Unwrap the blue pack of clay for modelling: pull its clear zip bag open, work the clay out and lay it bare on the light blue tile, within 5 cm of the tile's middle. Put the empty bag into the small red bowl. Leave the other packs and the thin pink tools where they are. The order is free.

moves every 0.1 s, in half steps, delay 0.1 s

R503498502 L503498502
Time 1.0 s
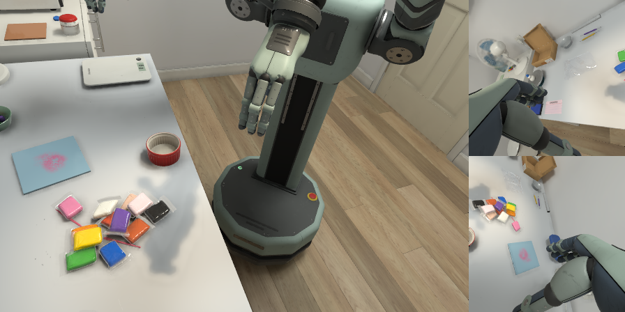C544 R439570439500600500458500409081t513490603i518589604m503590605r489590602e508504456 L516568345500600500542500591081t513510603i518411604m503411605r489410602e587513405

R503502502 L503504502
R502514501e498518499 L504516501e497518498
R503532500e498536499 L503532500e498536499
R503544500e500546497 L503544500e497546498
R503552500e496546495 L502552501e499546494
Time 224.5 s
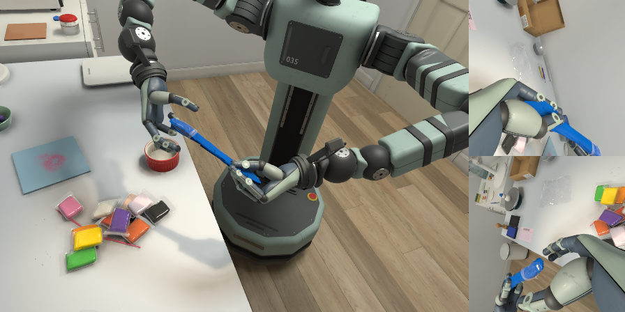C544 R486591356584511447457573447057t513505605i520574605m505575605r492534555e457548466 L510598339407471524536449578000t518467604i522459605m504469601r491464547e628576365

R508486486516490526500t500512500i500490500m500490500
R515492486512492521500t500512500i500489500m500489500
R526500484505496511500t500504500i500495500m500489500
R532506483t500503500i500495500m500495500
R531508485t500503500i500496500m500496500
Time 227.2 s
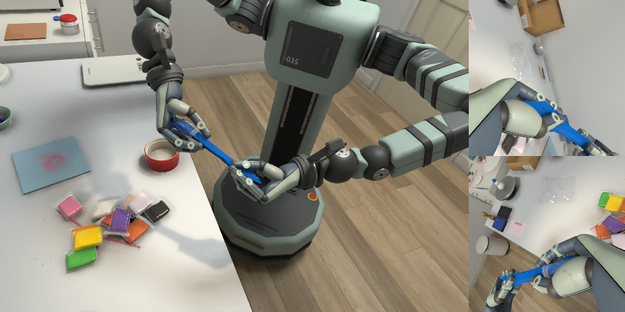C544 R494591350584524452451571450009t513528604i519550605m505551605r492535551e464541456 L511598339407471524536449578000t518467604i522459605m504469601r491464547e628576365

R490496510
R489494509
R489494509
R489494509i500498500
R489494509
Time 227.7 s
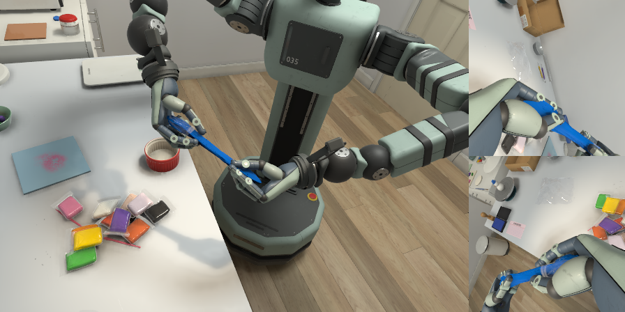C544 R491591352584524452451571450009t513528604i519550605m505550605r492535551e464541458 L510598339407471524536449578000t518467604i521459605m504469601r491464547e628576365

R490496507
R494496505t500503499m500497499
hold
R498498503
hold
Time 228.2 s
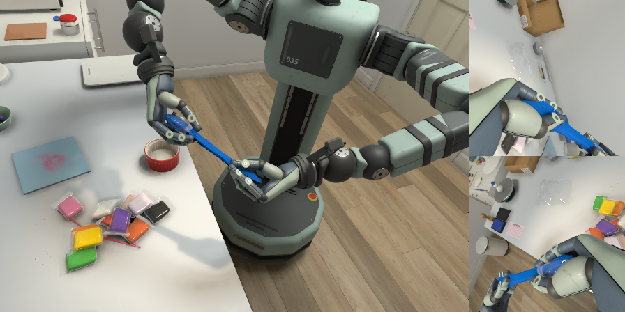C544 R489590353584524452451571450009t513528604i520549605m505550605r492535551e463541459 L510598340407471524536449578000t518467604i521459605m504469601r491464547e628576365

hold
R496496505
R493496507
R490496507
R489496509
R489494509
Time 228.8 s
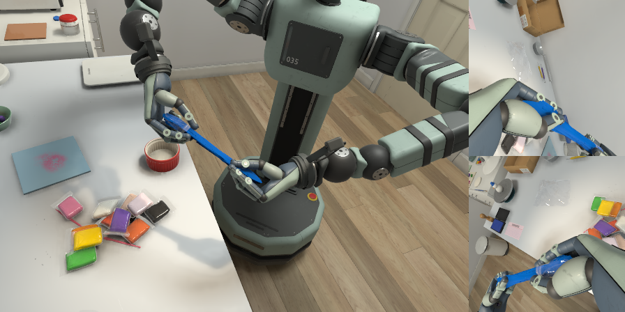C544 R488590354584524452451571450009t513528604i520549605m505550605r492535551e463541460 L510598340407471524536449578000t518467604i521459605m504469601r491464547e628576365

R490494507
R492496504
hold
R498498503
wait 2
R494496505
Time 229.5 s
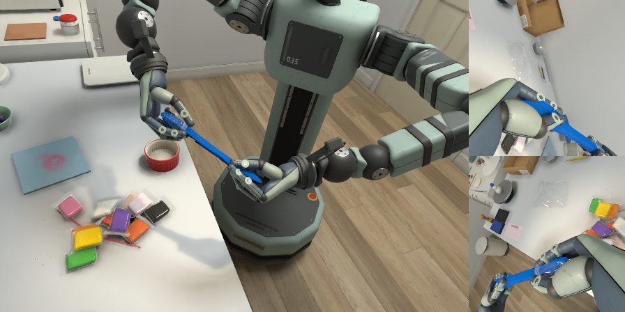C544 R486589355584524452451571450009t513528604i520550606m505550605r492535551e462541461 L510598340407471524536449578000t518467604i521459605m504469601r491464547e627576365

R491496506
R490496507
R489496509
R489496509
R490496507
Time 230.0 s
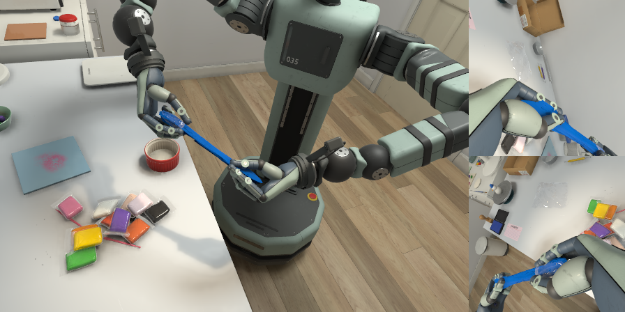C544 R485589356584524452451571450009t513528604i520550606m505550605r492535551e462541463 L510598340407471524536449578000t518467604i521459605m504469601r491464547e627576365

R493496507
hold
R498498503
hold
hold
R495498504
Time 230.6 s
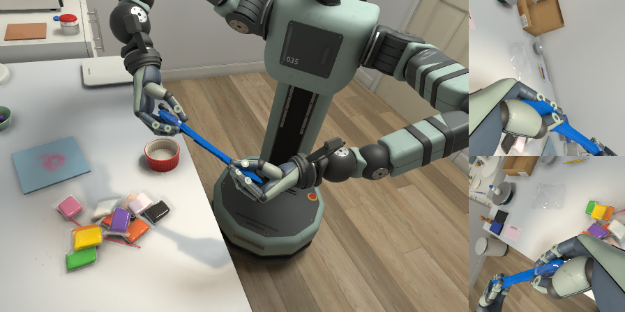C544 R483588356584524452451571450009t513528604i520550606m505550605r492535551e461541463 L510598340407471524536449578000t518467604i521459605m504469602r491464547e627576365

R493496507
R489496509
R489496509
R489494509
R490494507
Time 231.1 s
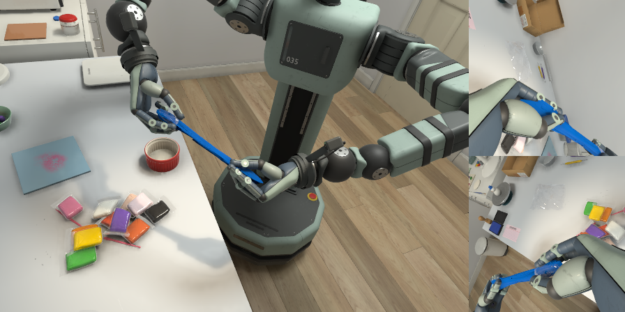C544 R481588358584524452451571450009t513528604i520550606m505550605r492535551e461541465 L510598340407471524536449578000t518467604i521459605m504469602r491464547e627576365

R491496506
hold
hold
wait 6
R490496507
R482494512
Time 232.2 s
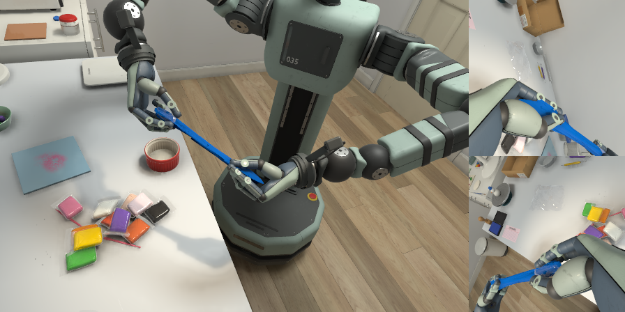C544 R480587358584524452451571450009t513528604i520550606m505550605r492535551e461541465 L510598340407471524536449578000t518467604i521459605m504469601r491464547e627576365

R477492515
R479492515t500504499
R486494509
hold
hold
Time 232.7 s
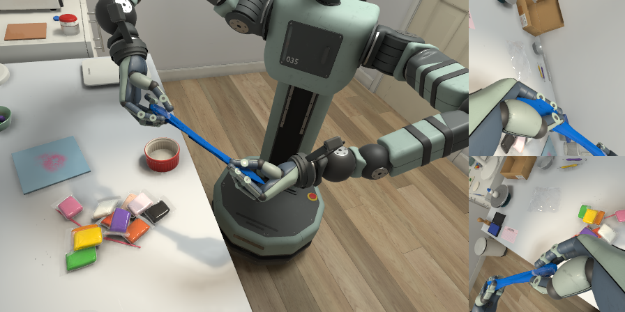C544 R477586360584524452451571450011t513527604i520550606m505552606r492535551e460542467 L510598340407471524536449578000t518467604i521459605m504469601r491464547e627576365

hold
hold
R490496507 L507500497
R485494511
R485494511
R487494511
